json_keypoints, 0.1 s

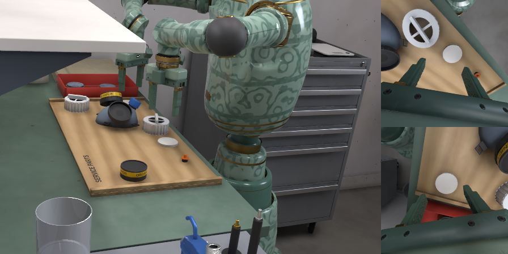R 403 -90 78, 0 -1 -100, 77 64 -1, 74. L 347 219 107, 0 7 -100, -64 77 6, 74. Base. Camera 630 1540 570, -25 -90 -35, -97 23 11
{"right": {"points": [403.1, -88.8, 198.4, 366.8, -119.9, 78.7, 438.9, -59.8, 78.1]}, "left": {"points": [347.1, 210.0, 227.1, 316.8, 254.9, 110.1, 377.1, 182.7, 104.7]}, "base": [0.0, 0.0, 0.000]}

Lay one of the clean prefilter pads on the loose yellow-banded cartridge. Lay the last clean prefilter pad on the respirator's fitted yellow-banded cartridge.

{"right": {"points": [403.5, -89.0, 198.8, 367.7, -119.7, 79.0, 439.2, -59.7, 78.6]}, "left": {"points": [330.8, 241.9, 199.2, 301.5, 278.3, 79.1, 362.6, 206.5, 79.4]}, "base": [0.0, 0.1, 0.000]}
